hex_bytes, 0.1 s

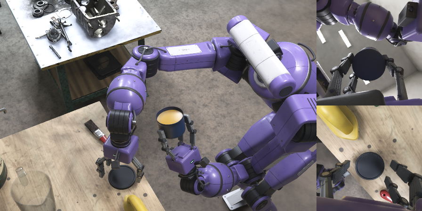R -124 1304 825, -3 99 -10, -93 0 36, 110. L 38 1151 906, -31 -90 31, -66 -4 -75, 83. Camera 1335, 0 76 65, 100 0 0

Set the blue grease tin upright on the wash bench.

7FA7EC71480082A8032448008008008008008006E9
